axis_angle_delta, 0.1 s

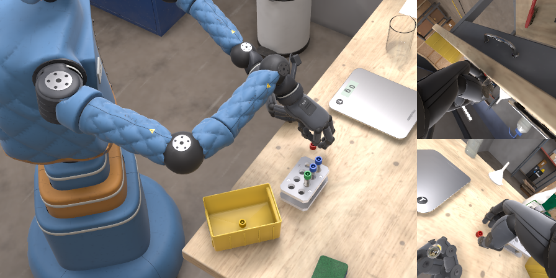R 655 -341 45, 0 0 -100, 70 -72 0, 34, tips 17 22 123, 26 72 125, 6 72 124, -13 40 66. L 659 -237 30, 88 -48 -3, 46 82 33, 0, tips 27 -50 119, 25 -60 123, 6 -32 82, -13 -48 117. Camera 314 -1375 1409, 5 62 -78, 98 -17 -7

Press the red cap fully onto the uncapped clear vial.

right position: 0.0 0.0 -1.4; thumb: 0.0 0.0 0.0; index: 0.0 0.1 0.0; middle: 0.0 0.0 0.0; ring: 0.0 0.0 0.0
left position: 0.0 0.0 -0.1; gripper: 0.0; thumb: -0.1 -1.5 -0.9; index: -0.1 1.3 -0.5; middle: 0.0 -0.5 1.0; ring: 0.1 0.9 -0.6
